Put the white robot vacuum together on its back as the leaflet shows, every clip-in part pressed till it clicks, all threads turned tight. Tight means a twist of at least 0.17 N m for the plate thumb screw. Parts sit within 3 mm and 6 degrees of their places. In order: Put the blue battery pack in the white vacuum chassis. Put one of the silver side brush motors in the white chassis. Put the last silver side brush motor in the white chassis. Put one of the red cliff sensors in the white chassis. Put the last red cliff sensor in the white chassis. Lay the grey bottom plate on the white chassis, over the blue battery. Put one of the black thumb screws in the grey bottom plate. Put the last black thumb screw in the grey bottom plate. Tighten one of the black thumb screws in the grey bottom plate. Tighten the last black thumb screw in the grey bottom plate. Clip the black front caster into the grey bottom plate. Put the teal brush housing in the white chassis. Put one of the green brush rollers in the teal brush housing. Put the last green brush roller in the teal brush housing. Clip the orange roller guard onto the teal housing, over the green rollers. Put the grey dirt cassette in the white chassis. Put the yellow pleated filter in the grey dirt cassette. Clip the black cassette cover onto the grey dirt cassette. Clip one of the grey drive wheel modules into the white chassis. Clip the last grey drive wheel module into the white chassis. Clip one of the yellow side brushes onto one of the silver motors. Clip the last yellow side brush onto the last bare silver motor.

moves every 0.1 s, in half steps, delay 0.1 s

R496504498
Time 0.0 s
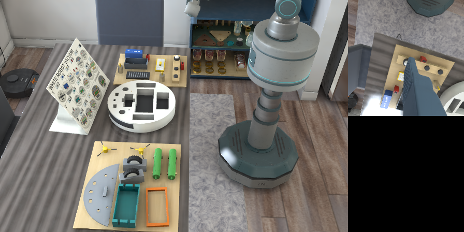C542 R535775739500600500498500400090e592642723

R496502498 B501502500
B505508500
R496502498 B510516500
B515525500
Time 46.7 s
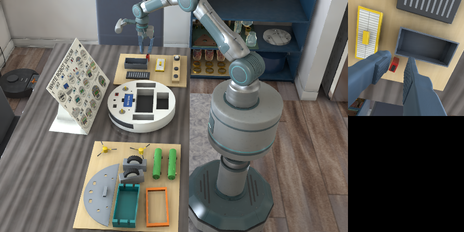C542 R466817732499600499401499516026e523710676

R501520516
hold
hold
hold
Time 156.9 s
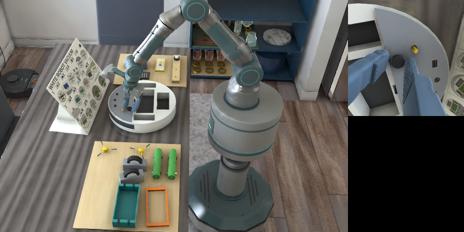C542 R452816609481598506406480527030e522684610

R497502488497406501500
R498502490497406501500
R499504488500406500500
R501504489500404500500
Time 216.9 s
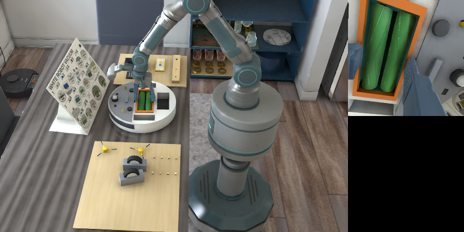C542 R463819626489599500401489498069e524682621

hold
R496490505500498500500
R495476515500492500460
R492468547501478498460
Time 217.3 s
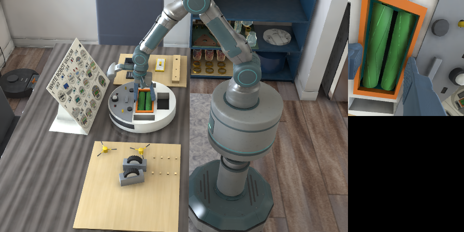C542 R463818627488599500401488498069e525682621

R490472579500462496460
R485482610500450496500
R484494625503442495460
R485504632503438495480
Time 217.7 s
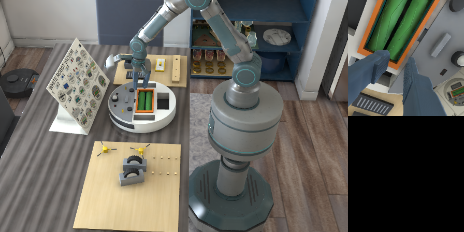C542 R461812647491600497407491465014e526682632

R485508632503438495500
R484510634504438495500
R483510631506438496500
R483510631506436496500
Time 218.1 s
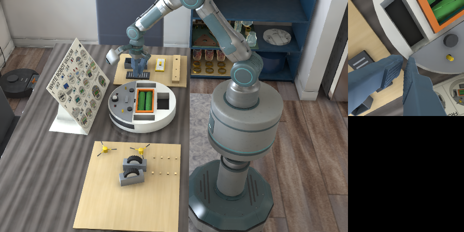C542 R459813674496600496430495428007e522690646

R483510633506436496500
R483512633505438498500
R483516633505440498500
R484522625507442499500
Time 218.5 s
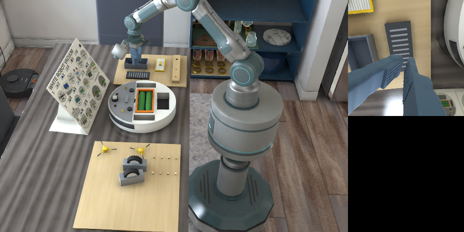C542 R456815701499600498467498406007e519701659

R485526614507446499500
R487530580504462500500
R491530544504478500500
R495522515
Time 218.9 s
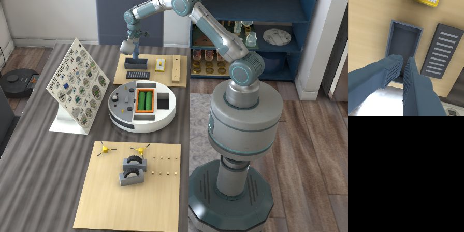C542 R454821718500600500495500400007e516711668

hold
hold
hold
hold
R496514498
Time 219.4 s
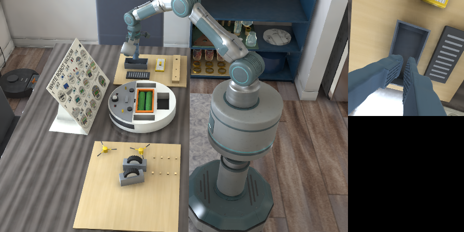C542 R454821719500600501496501400007e516712668

R496526498
R498534499
R498532499
R498530499
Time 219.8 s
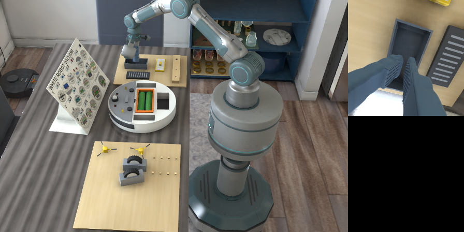C542 R455826719500600501496501400007e515714669

R496528498
R496526498
R496520498500500500506
R497512497
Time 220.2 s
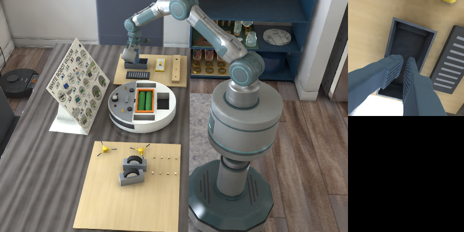C542 R455831719500600501496501400007e514716670

R497506497500500500508
R495504496
R495504496500500500506
hold
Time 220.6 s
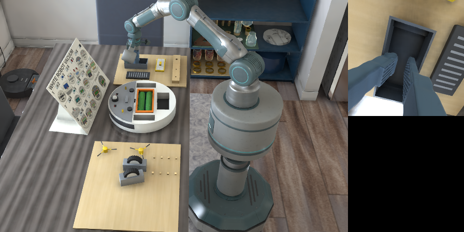C542 R454832718500600501496501400019e514717670

R497502497
hold
hold
hold
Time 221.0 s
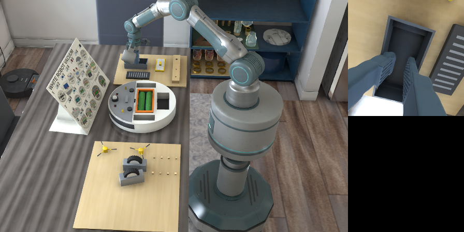C542 R454832718500600501496501400019e514716669

R498490499
R498476499
R498454499
R499442497
R504438482500508500500
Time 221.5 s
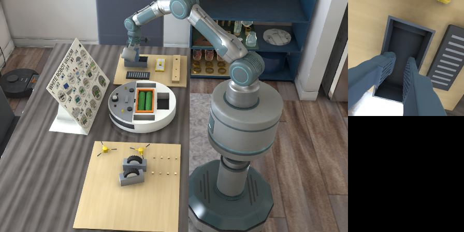C542 R455827718500600501496501400019e515714669

R513446458500520500500
R528458425500536500500
R540468399501548498500
R547480383499556497500
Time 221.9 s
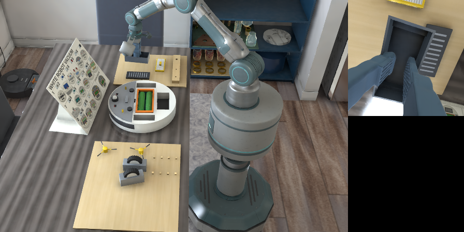C542 R458816710499600502483501401019e519702662

R547488379498558499500
R548494377498558499500
R550494378498558499500
R550494378498558499500
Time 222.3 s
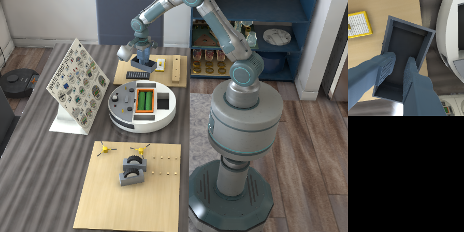C542 R469812683500600502442501419019e528685646

R550494378498558499500
R548496377499558497500
R548496377499558497500
R548498377498558499500
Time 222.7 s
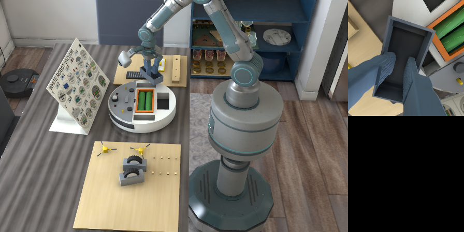C542 R478811662501600501417501444019e533678637

R547500379498556499500
R547506385498554499500
R540514395498550499500
R527522427498536499500
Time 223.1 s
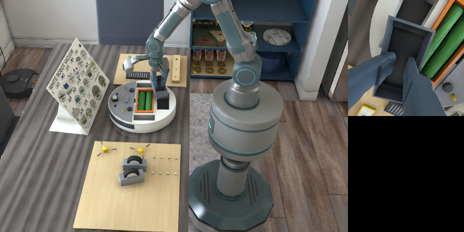C542 R488810638501600501402501481019e540673625

R513524458498520499500
R503518484
hold
hold
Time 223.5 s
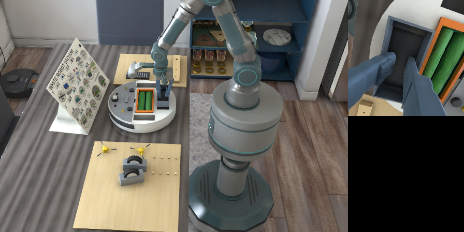C542 R492814627501600500400501499019e539672620

hold
R496510500499500497500
R496518500
R496524500
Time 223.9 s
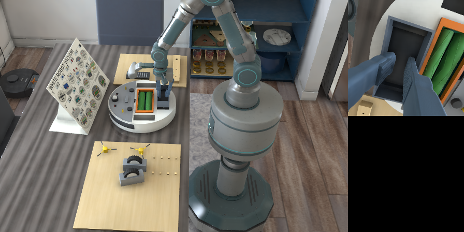C542 R492814627501600500400501498019e539673621

R496524500
R498530499
R498536499
R498542499
